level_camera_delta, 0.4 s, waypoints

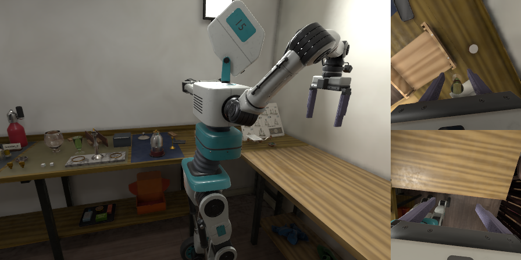R 514 195 791, 0 100 0, 24 0 -97, 128. L 214 374 1644, 0 100 -1, 17 1 99, 71. Base. Camera 569, 0 30 95, 100 -1 0

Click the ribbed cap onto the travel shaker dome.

R500500500 L469544583501500500500 B501500500
